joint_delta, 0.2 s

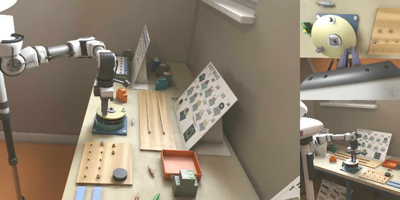R joints -37 95 79 114 81 98 89, 655 -154 102, 0 0 -100, 22 -97 0, 12. Torso joints 605. Base. Camera 692 -1167 684, 13 88 -45, 99 -9 11

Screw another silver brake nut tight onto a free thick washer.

R503486491499508514793497 B500500500
